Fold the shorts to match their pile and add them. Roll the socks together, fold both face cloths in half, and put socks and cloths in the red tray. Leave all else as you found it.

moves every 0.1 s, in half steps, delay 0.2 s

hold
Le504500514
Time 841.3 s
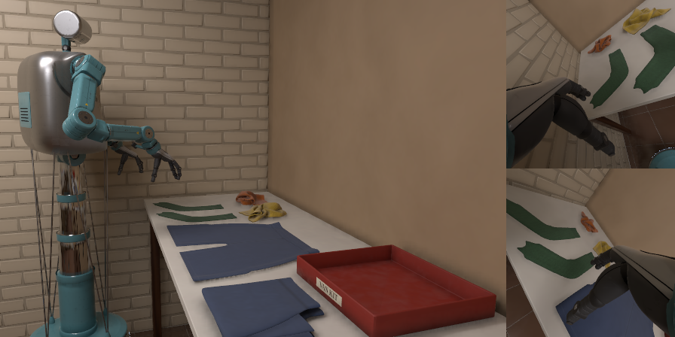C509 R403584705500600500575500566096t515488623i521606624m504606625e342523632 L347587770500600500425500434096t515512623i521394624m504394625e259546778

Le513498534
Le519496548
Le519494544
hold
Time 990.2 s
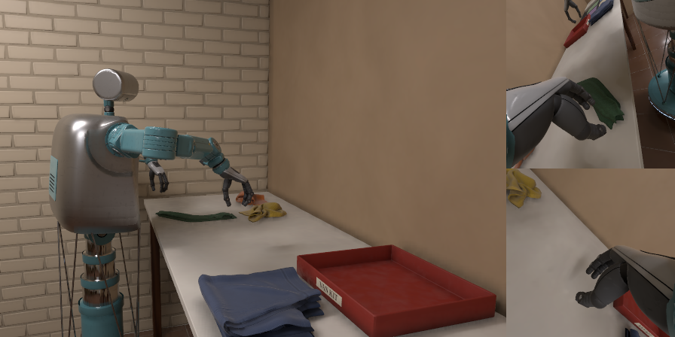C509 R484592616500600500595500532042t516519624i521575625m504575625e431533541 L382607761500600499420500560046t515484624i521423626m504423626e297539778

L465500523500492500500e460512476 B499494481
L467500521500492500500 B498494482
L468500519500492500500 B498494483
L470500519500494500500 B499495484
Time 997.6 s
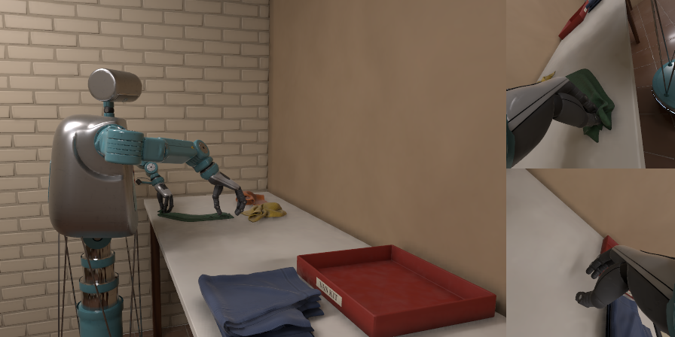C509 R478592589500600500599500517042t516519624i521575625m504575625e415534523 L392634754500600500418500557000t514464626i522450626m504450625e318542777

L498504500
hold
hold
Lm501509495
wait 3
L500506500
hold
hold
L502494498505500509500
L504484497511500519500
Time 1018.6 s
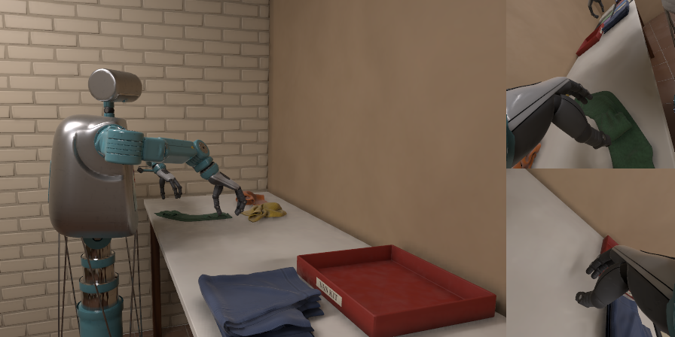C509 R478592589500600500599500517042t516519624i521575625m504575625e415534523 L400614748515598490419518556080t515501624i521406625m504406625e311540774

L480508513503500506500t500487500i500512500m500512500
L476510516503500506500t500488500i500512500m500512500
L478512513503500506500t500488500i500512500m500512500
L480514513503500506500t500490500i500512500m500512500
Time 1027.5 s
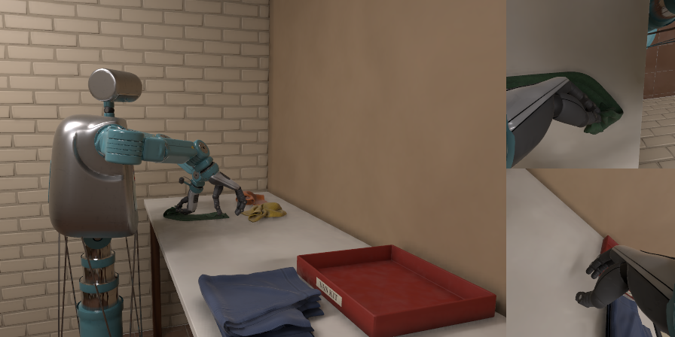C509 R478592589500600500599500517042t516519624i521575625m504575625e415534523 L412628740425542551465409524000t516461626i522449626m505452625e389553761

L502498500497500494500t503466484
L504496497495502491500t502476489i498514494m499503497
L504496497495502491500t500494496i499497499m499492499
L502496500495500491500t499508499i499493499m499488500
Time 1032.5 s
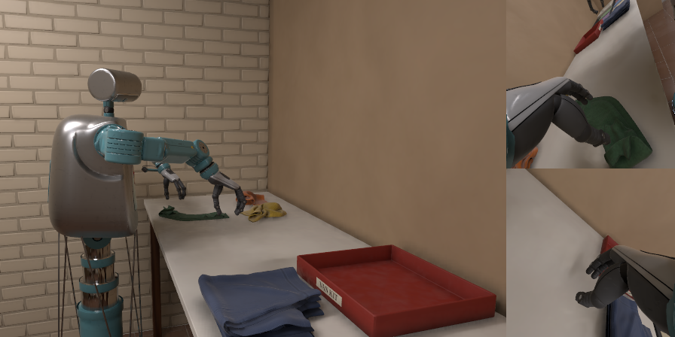C509 R478592589500600500599500517042t516519624i521575625m504575625e415534523 L406614745511599492418514556079t515500625i521406626m504406625e318540777

L496502501t500498500i500502500m500503500
L489504508t500492500i500508500m500508500
L480508513t500489500i500511500m500512500
L474510516t500489500i500511500m500512500
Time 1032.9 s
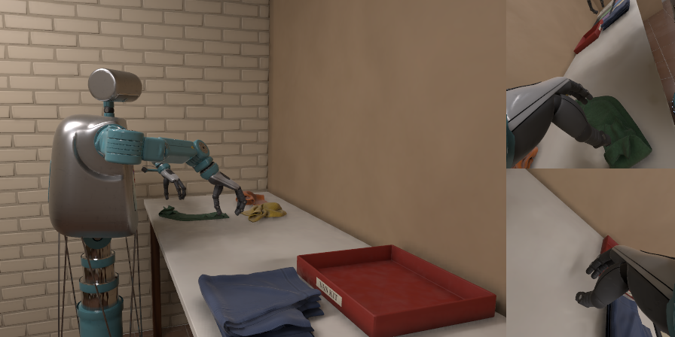C509 R478592589500600500599500517042t516519624i521575625m504575625e415534523 L404614746511599492418514556070t515496625i521411626m504411625e317540776

L474512516t500490500i500511500m500512500
L476514518t500490500i500512500m500512500
L480516515t500490500i500511500m500507500
L482516513t500491500i500506500m500505500
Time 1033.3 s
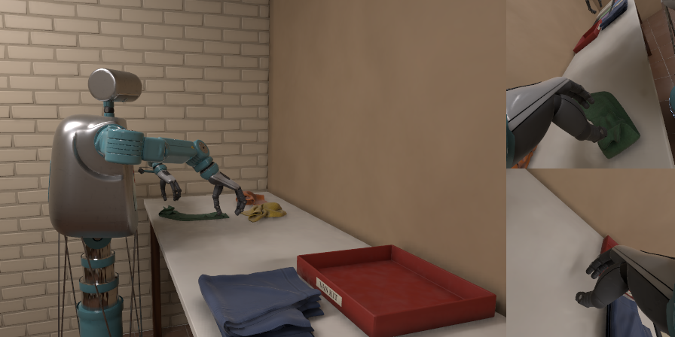C509 R478592589500600500599500517042t516519624i521575625m504575625e415534523 L399616749511599492418514556046t515485625i521423626m504424626e313538775

L483518511t500499499i500503499
L485518510t501490498i500509498m500507499
L487520510t500498500i500501500m500502500
L489520508t500492499i500504499m500502499
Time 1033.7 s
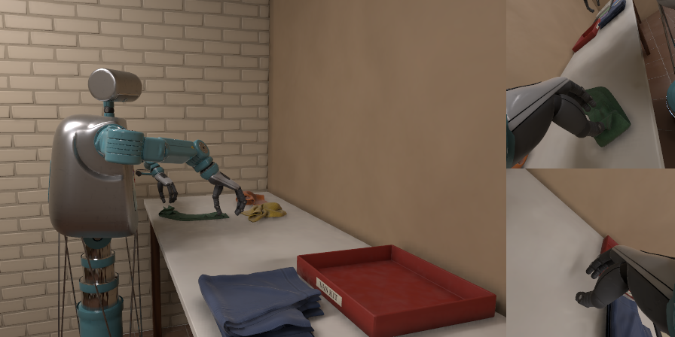C509 R478592589500600500599500517042t516519624i521575625m504575625e415534523 L395621752511599492418514556027t516475624i521434624m504432625e312538775

L491522505t500502501i500496501m500498500
L493526505m500499500
L493528505t500503501i500497501
L494530503
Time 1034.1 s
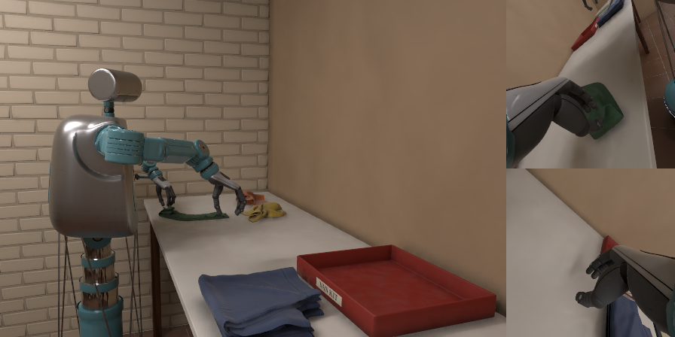C509 R478592589500600500599500517042t516519624i521575625m504575625e415534523 L394625753511599492418514556028t515474624i521432625m504431625e313539775

L496528503
L498518502
hold
hold
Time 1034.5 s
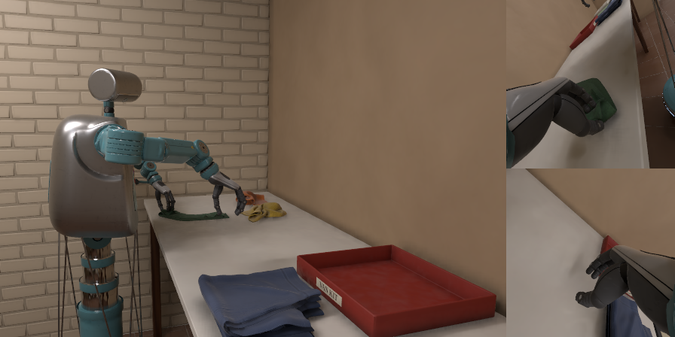C509 R478592589500600500599500517042t516519624i521575625m504575625e415534523 L393630753511599492418514556030t515476625i521431625m504431625e315541776

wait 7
L500502500
L500504500
L500506498
L500506498
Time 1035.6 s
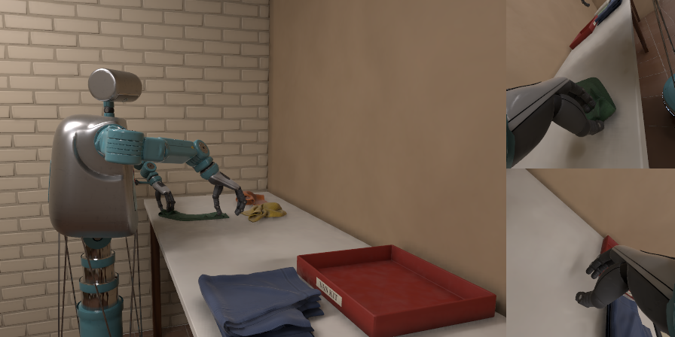C509 R478592589500600500599500517042t516519624i521575625m504575625e415534523 L393631753511599492418514556030t515476625i521431625m504431625e315541776

L500506500
L500506500
L502506500
L502504500
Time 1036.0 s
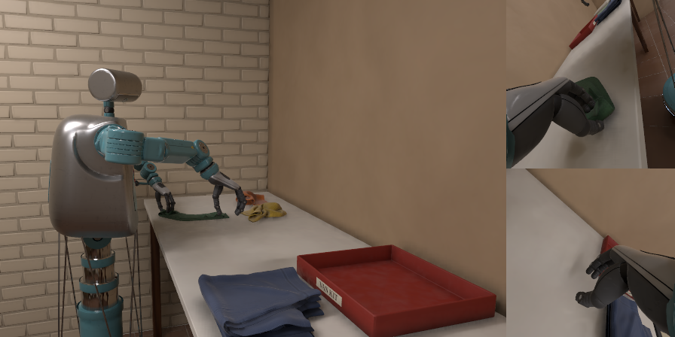C509 R478592589500600500599500517042t516519624i521575625m504575625e415534523 L393632753511599492418514556030t515476625i521431625m504431625e316541776

L500504500
L500506500
L500506500
L500504500
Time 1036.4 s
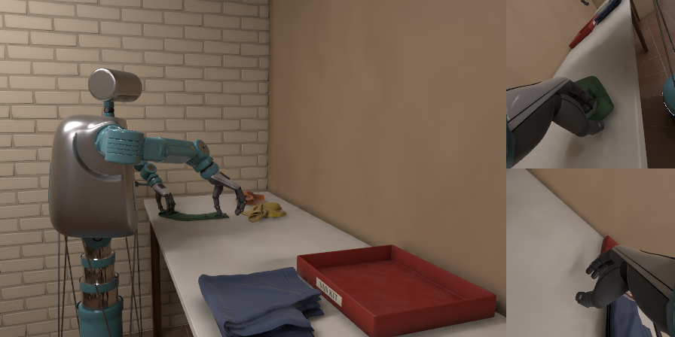C509 R478592589500600500599500517042t516519624i521575625m504575625e415534523 L393633753511599492418514556030t515476625i521431625m504431625e317542776

hold
hold
Lt500494500i500505500m500504500
hold
Lt500494500i500506500m500505500
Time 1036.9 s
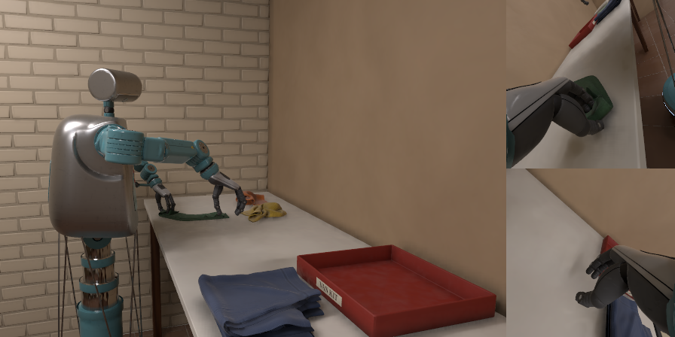C509 R478592589500600500599500517042t516519624i521575625m504575625e415534523 L393633753511599492418514556026t515473625i521433626m504432625e317542776

Lt500495500i500506500m500505500
L500502500t500495500i500506500
L500504500t500495500i500507500m500505500
Lt500495499i500507499m500505500
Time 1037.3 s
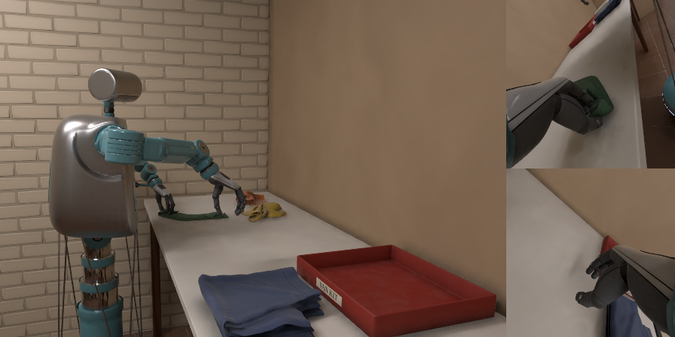C509 R478592589500600500599500517042t516519624i521575625m504575625e415534523 L393633753511599492418514556015t515468625i521438626m504437625e317542776

L498502500500500500500t500494499i500508499m500505500
L498504500i500503499m500505500
Lt500495500m500505500
Lt500494500m500506500
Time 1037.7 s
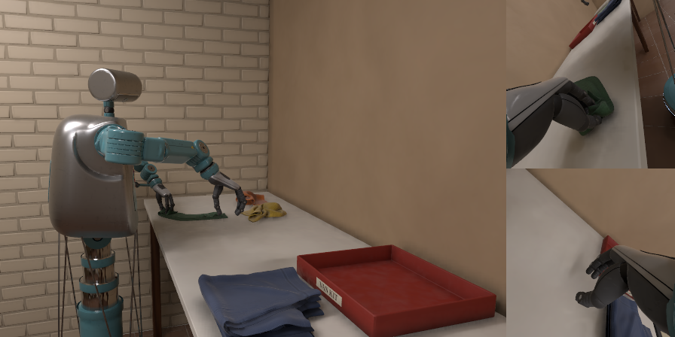C509 R478592589500600500599500517042t516519624i521575625m504575625e415534523 L393633753512599492418514556008t515465625i522442626m504441626e317542776

Lm500501499
Lm500502499
L498504502t501485495i499509497m501506497
Lt502475489i499516494m501511496
Lt504468484i498521491m501513494
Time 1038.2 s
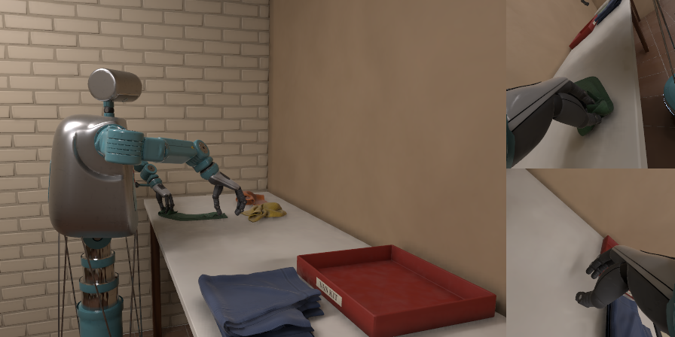C509 R478592589500600500599500517042t516519624i521575625m504575625e415534523 L393633753512599492418514556004t515462625i521442626m504443626e317542776

hold
hold
Li494518492
Li493517492
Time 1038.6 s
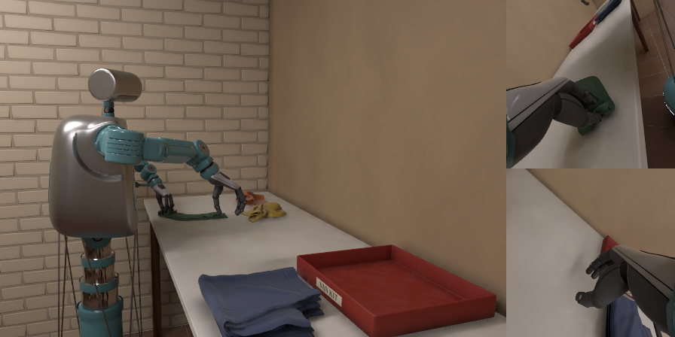C509 R478592589500600500599500517042t516519624i521575625m504575625e415534523 L393633753512599492418514556002t517461625i526445625m505444626e317542776

hold
Li498519491
Lt505469485m500511495
hold
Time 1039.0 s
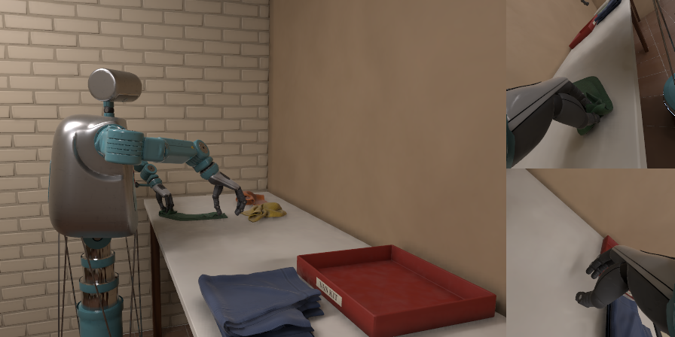C509 R478592589500600500599500517042t516519624i521575625m504575625e415534523 L393633753511599492418514556002t515461625i520444625m505444625e317542776

hold
hold
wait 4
L499496496505500509500
L501488496511500519500
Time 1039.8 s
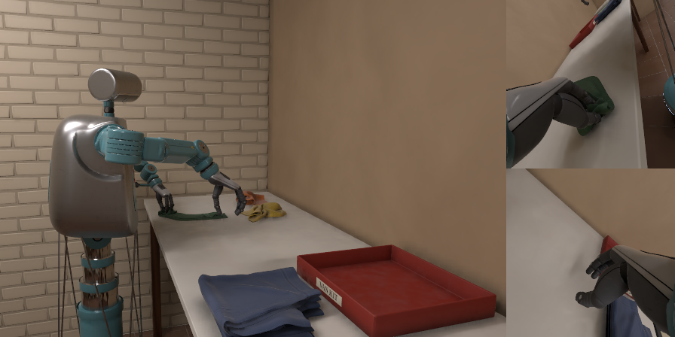C509 R478592589500600500599500517042t516519624i521575625m504575625e415534523 L393633753511599492418514556002t516461625i523444625m504445625e317542776

L505484495515500522500
L506482497518500524500
L508482497518500524500
L508484497518500524500
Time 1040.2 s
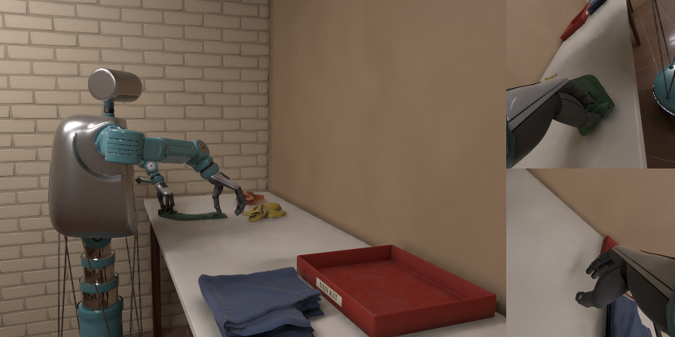C509 R478592589500600500599500517042t516519624i521575625m504575625e415534523 L393631752497600502418496557002t516461625i523445625m504445625e318542777

L508486497516500524500
L508486497516498524500
L509486495518500524500
L513488492518500524500
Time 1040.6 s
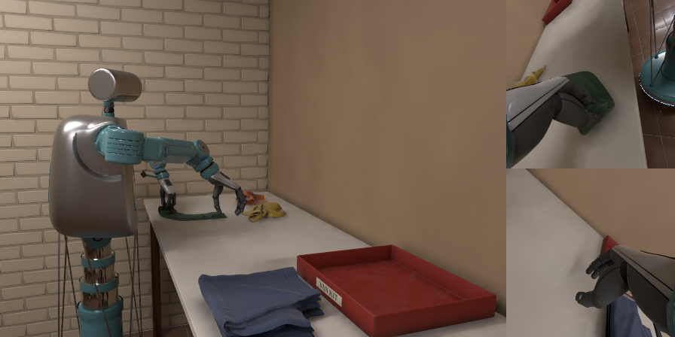C509 R478592589500600500599500517042t516519624i521575625m504575625e415534523 L394627752477596515421472554001t516462625i523445625m504445625e324543778

L515490490516500526500
L515490490516500526500
L515490490516500524500
L515490490515500522500
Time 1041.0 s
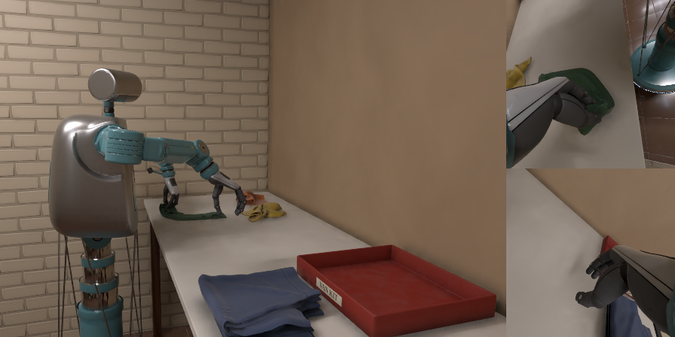C509 R478592589500600500599500517042t516519624i521575625m504575625e415534523 L396625751462589526427454551001t516462625i523445625m504445625e336546780

L511494492513500516500i497517492
hold
hold
hold
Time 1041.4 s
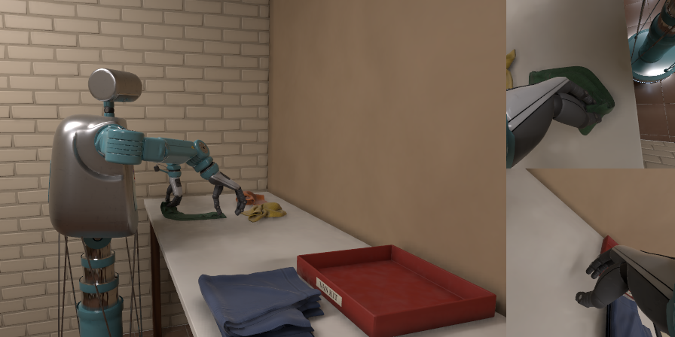C509 R479592589500600500599500517042t516519624i521575625m504575625e415534523 L398623750452582533433442546001t517462625i526446624m504446625e346548779

Li493515493
hold
hold
L500500500i496517492
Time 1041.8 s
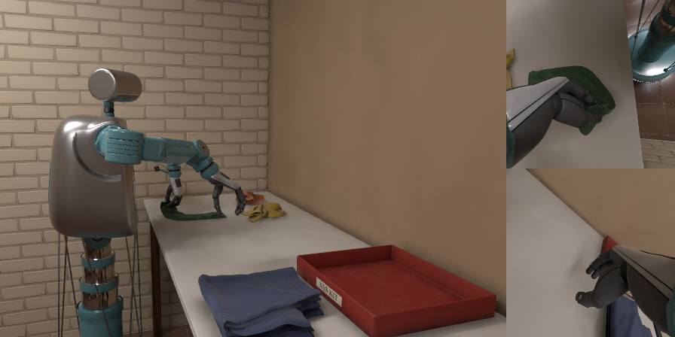C509 R478592589500600500599500517042t516519624i521575625m504575625e415534523 L398623750453582533433442546001t516462625i524446625m504446625e346548779

hold
L504500497503500504500
L509502495508500511500t505468485i501518492
L517502489513500518500
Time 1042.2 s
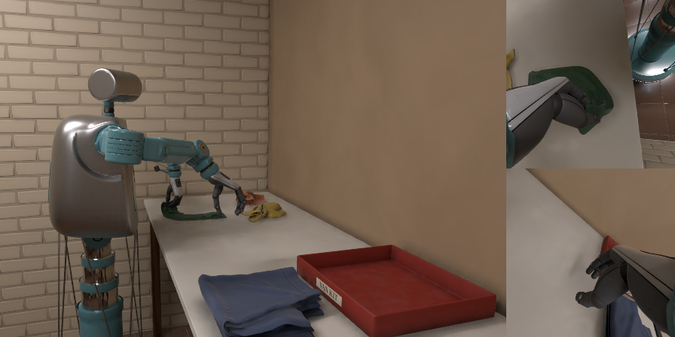C509 R478592589500600500599500517042t516519624i521575625m504575625e415534523 L398623750452581533433441546001t514462625i518445624m504446625e347548779

L520502487516500524500
L520504487518500526500e582510480
L518504487518500524500e577506476
L518504487517500522500
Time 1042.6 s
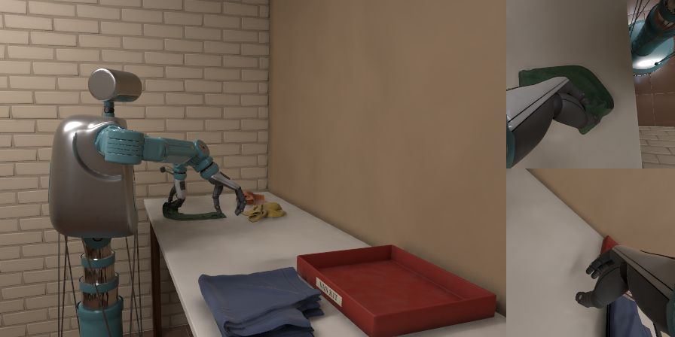C509 R478592589500600500599500517042t516519624i521575625m504575625e415534523 L402623747438566542445425538001t513462625i517445624m504446625e361551776

L518506487516500524500
L520512487516500524500
L520516487516500524500
L520522485518502524500
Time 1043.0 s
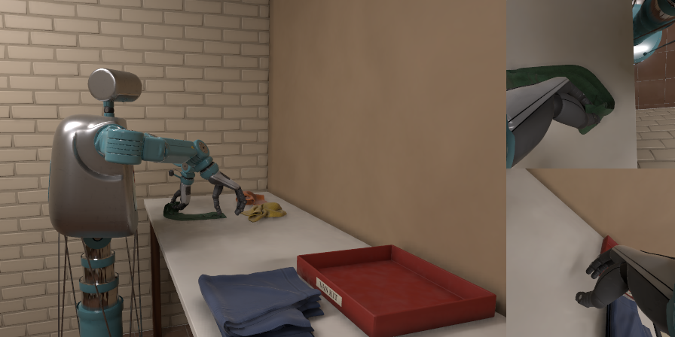C509 R478592589500600500599500517042t516519624i521575625m504575625e415534523 L405624745429552548458414529001t513462625i517445624m504446625e376554770

L520526485518502524500
L518524487513500520500
L509512493508500511500
L502504498
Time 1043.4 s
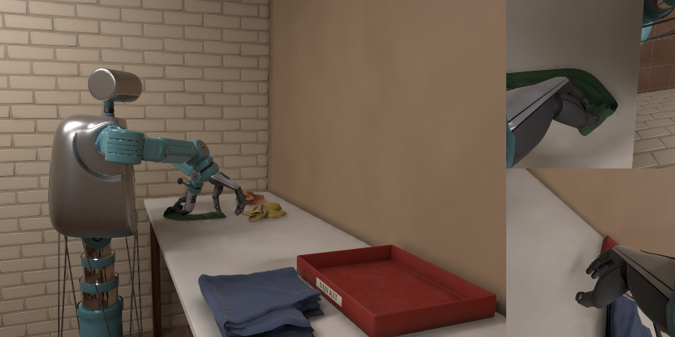C509 R478592589500600500599500517042t516519624i521575625m504575625e415534523 L409628742422531554474405518001t513462625i517446624m504447624e389559759

hold
hold
hold
hold
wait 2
